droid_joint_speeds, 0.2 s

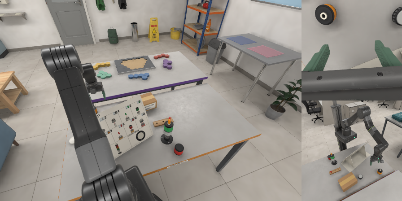R joints 3 62 55 0 63 16, 713 -103 182, 0 -1 -100, -32 -95 1, 86. Torso joints 528. Base. Head -31 43. Camera -96 -44 835, 62 -38 -68, -52 -85 0

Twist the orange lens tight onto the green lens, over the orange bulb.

[-0.17, 0.47, -0.58, 0.03, 0.11, -0.15, 0.22, 0.000, 0.000, 0.000, 0.00, 0.00, 0.00]
